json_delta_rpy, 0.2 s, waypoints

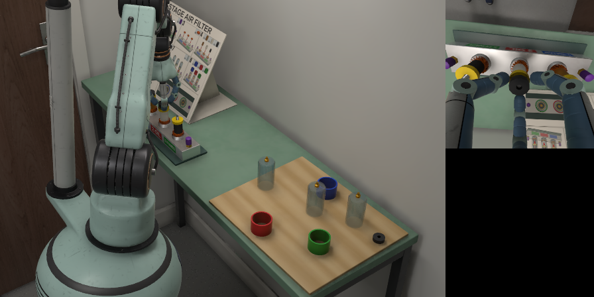R 301 411 970, -1 -1 -100, 41 91 -1, 34, tips 0 -25 146, 22 13 147, -22 13 146. Base. Camera -465 -1045 1991, 45 67 -59, 83 -56 -1

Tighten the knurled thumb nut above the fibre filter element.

{"arm": {"position": {"x": 0.1, "y": -0.2, "z": 0.1}, "rotation": {"roll": 0.0, "pitch": 0.0, "yaw": 28.4}, "thumb": {"thumb_x": 0.0, "thumb_y": 0.4, "thumb_z": 0.0}, "index": {"index_x": -0.3, "index_y": 0.3, "index_z": -0.1}, "middle": {"middle_x": 0.3, "middle_y": -0.2, "middle_z": -0.1}}, "base": {"forward": -0.1, "left": 0.1, "turn_left": 0.0}}
